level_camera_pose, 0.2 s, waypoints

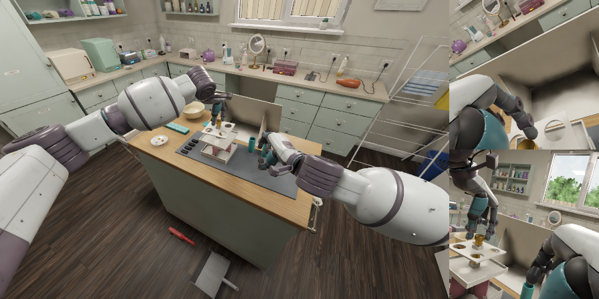R 132 436 442, -36 83 43, 8 -44 90, 20, tips 24 30 133, 25 86 135, 9 55 93. L -32 432 670, 2 100 2, -20 3 -98, 7, tips 5 -40 153, 39 -79 155, 9 -55 87. Base. Head 0 43. Camera 648, 0 68 73, 100 0 0
R533609360464583543508456590020t500500500i500500500m500500500 L492608418502600502480503402007t500500500i500500500m500500500 B500500500 E500500

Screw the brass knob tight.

L492608417502600503480503402018t517508500i485494500m500500499
